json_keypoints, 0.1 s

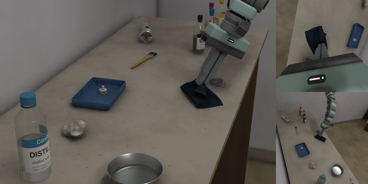R 364 22 42, 23 -39 -89, 48 -75 45, 2. Camera 1456 251 522, -85 -32 -42, -35 94 0
{"arm": {"points": [336.5, 69.5, 148.7, 358.8, 30.7, 36.8, 369.4, 14.1, 46.9]}}

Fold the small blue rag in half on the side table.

{"arm": {"points": [325.2, 88.9, 130.0, 356.1, 40.9, 23.8, 366.7, 24.3, 37.0]}}
